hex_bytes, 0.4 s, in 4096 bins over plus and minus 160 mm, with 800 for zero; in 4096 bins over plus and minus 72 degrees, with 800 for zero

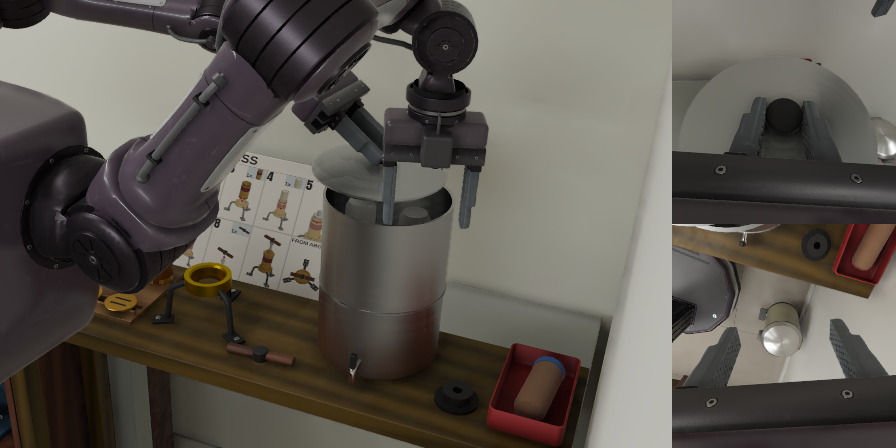R 122 445 892, 0 100 0, 100 0 -3, 77. L 77 440 1070, 72 57 -39, -48 0 -88, 29. Base. Camera 751, 2 46 89, 100 -4 0

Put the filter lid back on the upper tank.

7FB7FC7FD8008008004CA7F38018EC7D381781FFE4800800800
